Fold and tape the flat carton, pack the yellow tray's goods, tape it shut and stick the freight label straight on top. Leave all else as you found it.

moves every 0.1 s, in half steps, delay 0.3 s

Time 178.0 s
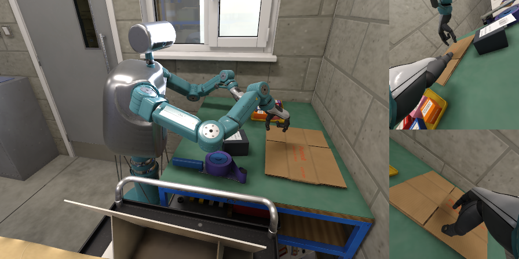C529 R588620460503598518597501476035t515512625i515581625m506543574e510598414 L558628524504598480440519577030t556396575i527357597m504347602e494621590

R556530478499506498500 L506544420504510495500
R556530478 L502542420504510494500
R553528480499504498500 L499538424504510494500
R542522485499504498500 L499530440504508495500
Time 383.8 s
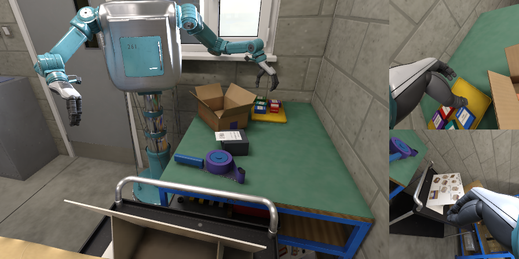C529 R395578410500594465577478440000t515541624i522551625m505550625e333551496 L593595537491600504417490555063t515492625i521414625m504414626e530550603

L554544582510478493500
L556554576511484491500
L557562568513488489500
L558566562512490487500
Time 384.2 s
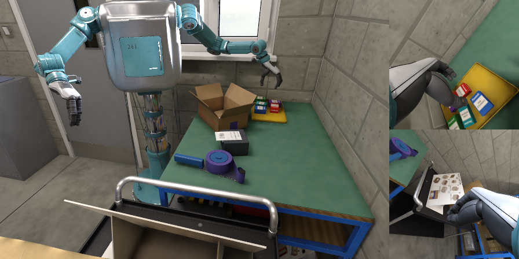C529 R395578410500594465577478440000t515541624i522551625m505550625e333551496 L605599555493599511407490536063t515492625i521414625m504414626e529550605

L558570560512492487500
L555568557512494487500
L546558549510494490500
L534542532506496492500
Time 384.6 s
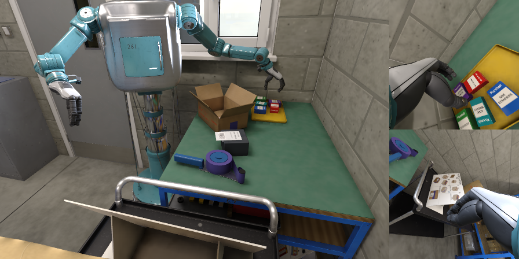C529 R395578410500594465577478440000t515541624i522551625m505550625e333551496 L617612571498598518403494525063t515492625i521414625m504414626e531552601

L520524517505498494500
L508510506
hold
hold
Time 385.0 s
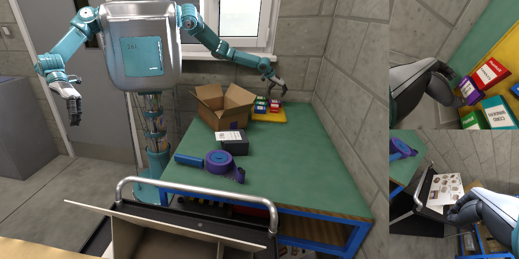C529 R395578410500594465577478440000t515541624i522551625m505550625e333551496 L627624582504597524402498520063t515492625i521414625m504414626e536554594

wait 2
L500504500t500503500i500497500m500497500
L500508500t500509500i500491500m500491500
L497514500500502500500t500510500i500490500m500490500
L497516500
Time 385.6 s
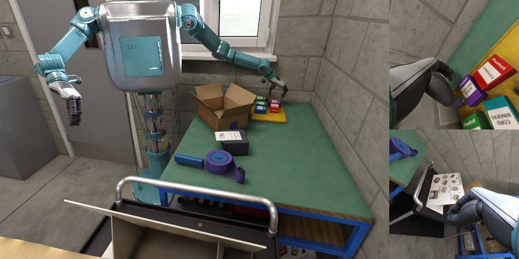C529 R395578410500594465577478440000t515541624i522551625m505550625e333551496 L628625582505597526402500520063t515492625i521414625m504414626e536554593

L498518503i500497500
L498520503
L499522502
L499526502
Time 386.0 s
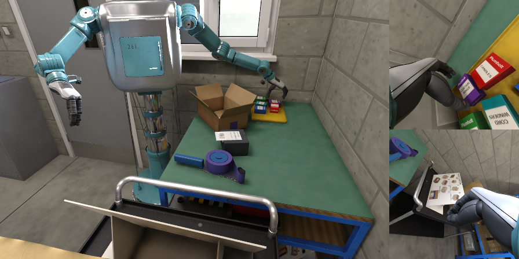C529 R395578410500594465577478440000t515541624i522551625m505550625e333551496 L628628583505597526402500521083t515502625i521404626m504404626e536555592

L500530500
L499534502500502500500
L500528500
L500520500
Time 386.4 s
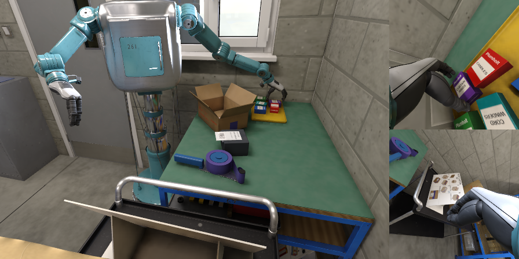C529 R395578410500594465577478440000t515541624i522551625m505550625e333551496 L628632583505597526402500521085t515503625i521403626m504404626e537556589

L500512500
hold
hold
hold
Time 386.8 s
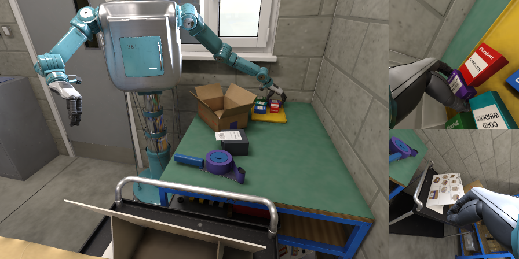C529 R395578410500594465577478440000t515541624i522551625m505550625e333551496 L628638583506597525402500522085t515503625i521403625m504404626e539557585

Lt500496500i500505500m500504500
hold
Lt500496500i500499500m500505500
Lt500497500m500505500
Lt500496500m500505500
Lm500500499
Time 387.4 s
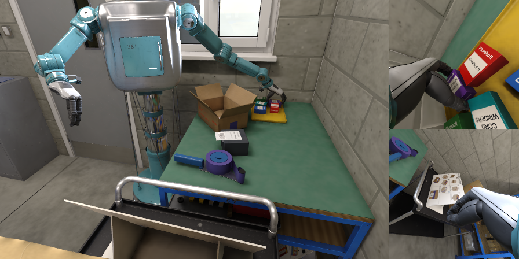C529 R395578410500594465577478440000t515541624i522551625m505550625e333551496 L628639583506597525402500522080t515500625i521404625m504407626e539558584

Lt500496501i500505501m500501500
Lt500490500i500509501m500503499
Lt500485500i500512501m500507500
Lt500487500
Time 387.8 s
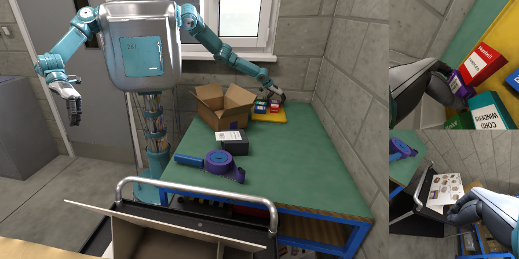C529 R395578410500594465577478440000t515541624i522551625m505550625e333551496 L628639583506597525402500522077t516497625i521403625m504409625e539558584

Lt499488500i500511501m500510500
Lt499489500
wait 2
L496494502
L496480502
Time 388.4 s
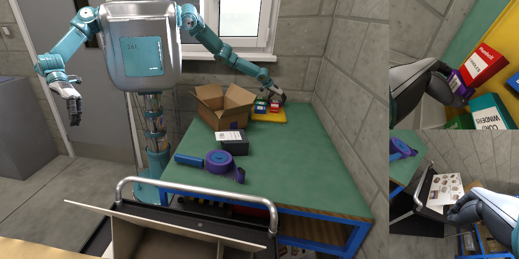C529 R395578410500594465577478440000t515541624i522551625m505550625e333551496 L628638583506597525402501522072t516493625i520406626m504408626e539557584

L495454496
L493428490t499487499i500506500
L486418475503504500500
L475422457504508501500
L465426440504510501500
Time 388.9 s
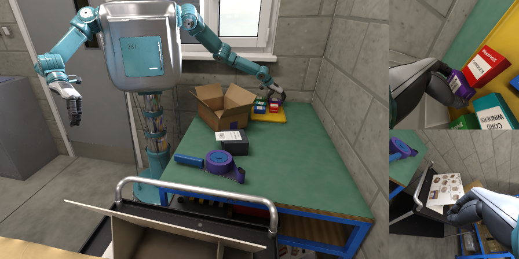C529 R395578410500594465577478440000t515541624i522551625m505550625e333551496 L627634583505597526402500522071t516495625i521409626m504409626e537557588

L459430428506512499500
L455436425507512500500
L455436423507514500500
L454438424506514502500
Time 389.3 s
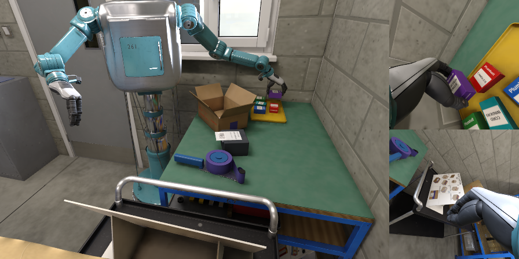C529 R395578410500594465577478440000t515541624i522551625m505550625e333551496 L622617575507596528403500526071t515495624i521409626m504410626e532554598

L451438425506514502500
L447442424505514504500
L442444423505516504500e518488496
L438450425502520504500e518486496
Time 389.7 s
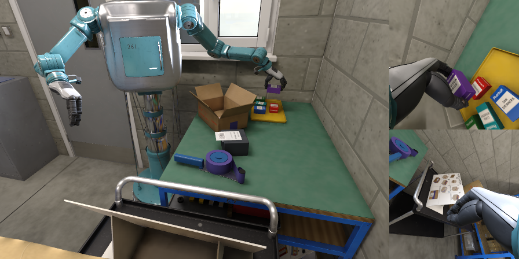C529 R395578410500594465577478440000t515541624i522551625m505550625e333551496 L613604559511594532406499535071t515495624i521409626m504410626e530553600

L430458429501522506500e514490495
L422468431501522506500e513496492
L416476432501524506500
L412488434500526503500
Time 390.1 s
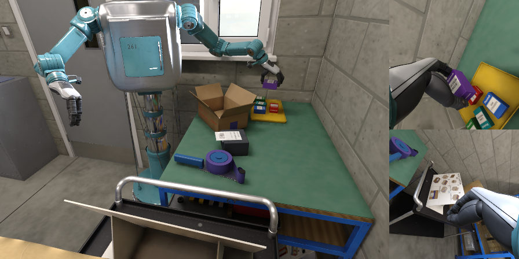C529 R395578410500594465577478440000t515541624i522551625m505550625e333551496 L601592544513593533411496546071t515495624i521409626m504410626e533551600

L410498437500528500500
L407512445500530500500
L408528453500534500500
L415546470497536500500e477502521
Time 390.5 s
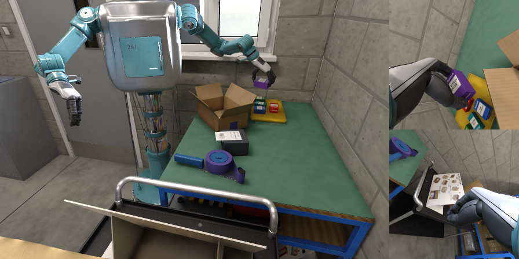C529 R395578410500594465577478440000t515541624i522551625m505550625e333551496 L584587530517593531421494560071t515495624i521409626m504410626e535551598

L423562491493536502500e459496542
L433572511489534505500e446488557
L444574523487532508500
L458566527489526509500
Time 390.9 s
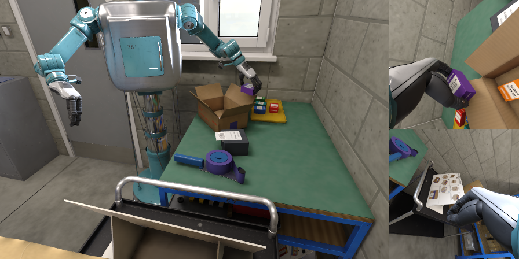C529 R395578410500594465577478440000t515541624i522551625m505550625e333551496 L565592520525593526437495577071t515495624i521409626m504410626e532553599

L474548523492518507500
L488528513496512505500
L495512506
hold
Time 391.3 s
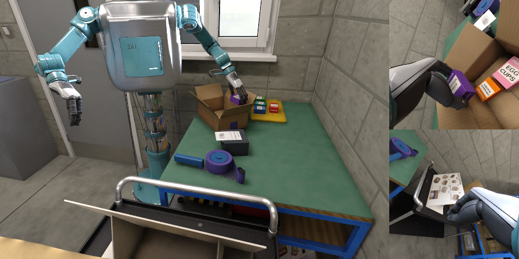C529 R395578410500594465577478440000t515541624i522551625m505550625e333551496 L553607523525596513456499590071t515495624i521409626m504410626e522550610

hold
hold
Le483512500
Le455534497
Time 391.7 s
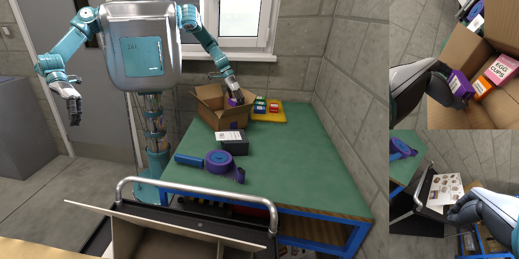C529 R395578410500594465577478440000t515541624i522551625m505550625e333551496 L551610525524597511461500592071t515495624i521409626m504410626e520548612

Le434550492
Lt501486500e426556483
Le426554476
Le426552469
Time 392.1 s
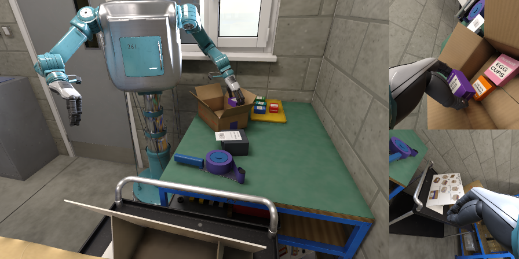C529 R395578410500594465577478440000t515541624i522551625m505550625e333551496 L551610525524597510461499592071t515495624i521409626m504410626e516551612

Le428550463
Le448536470
hold
hold
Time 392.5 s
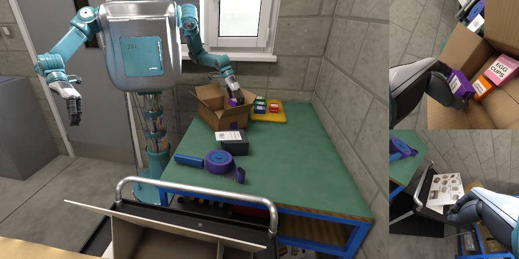C529 R395578410500594465577478440000t515541624i522551625m505550625e333551496 L551610525523597510461500592071t516495625i521409626m504410626e501562607

hold
L500514500498502499500e507492510
L497530500498504499500e517484517
L497552500500504500500e526480519
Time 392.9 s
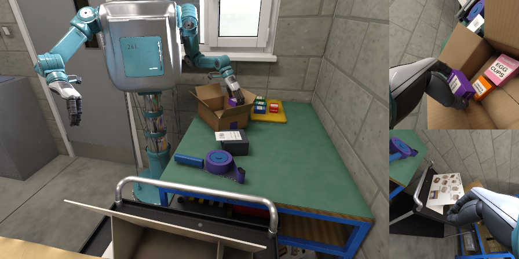C529 R395578410500594465577478440000t515541624i522551625m505550625e333551496 L551610525524597511461499592071t516495625i521409626m504410626e494566603

L499566502e531482512
L499560502500502500500e529488508
L499546502e524492505
L498530499t499486500m501507499e518494503
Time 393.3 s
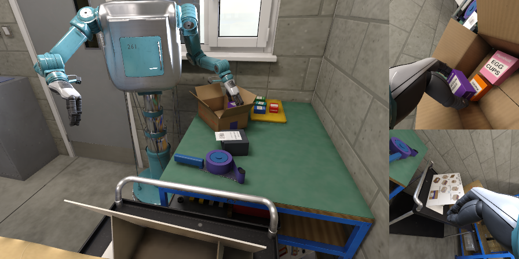C529 R395578410500594465577478440000t515541624i522551625m505550625e333551496 L551618525524597510463500593071t516495625i521409626m504410626e498564606

L498518499e512496501
L500508500
hold
hold
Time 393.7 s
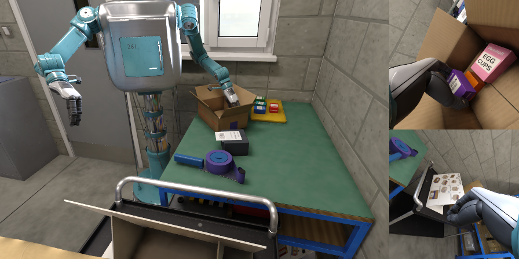C529 R395578410500594465577478440000t515541624i522551625m505550625e333551496 L551627525524596510464500593071t516495625i521409626m504410626e503562607

Lt500489500i500504500m500506499
Lt500496500i500501500m500502500
Lt500501500i500499500m500499500
Lt500501500i500499500m500499500
Lt500502500i500498500m500498500
Lt500502500i500498500m500498500
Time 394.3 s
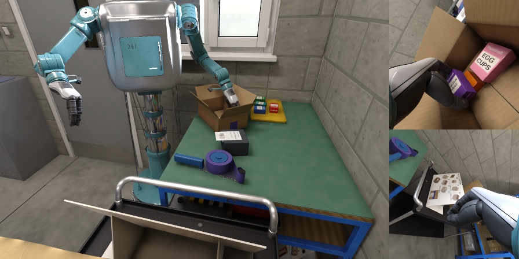C529 R395578410500594465577478440000t515541624i522551625m505550625e333551496 L551628525524597509464500593072t515496625i521408625m504409625e503562607

Lt500506500i500495500m500496500
Li500497500
Li500499500
hold
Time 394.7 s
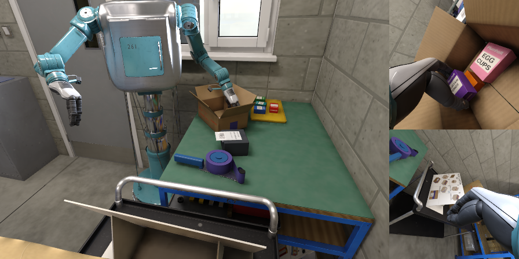C529 R395578410500594465577478440000t515541624i522551625m505550625e333551496 L551628525524597509464500593077t515498625i521406626m504406625e503562607

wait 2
L500498500
L500486500
L500468500
L500440500
L500424500
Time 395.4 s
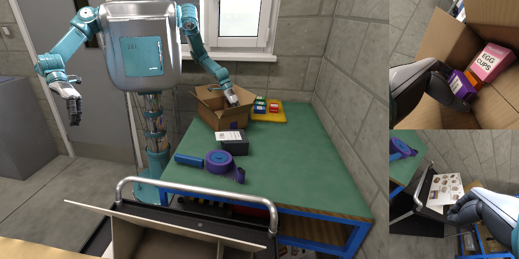C529 R395578410500594465577478440000t515541624i522551625m505550625e333551496 L551628525524597509464500593085t515503624i521404626m504404625e503562607

L500432500
L500454500
L500478500
L500494500
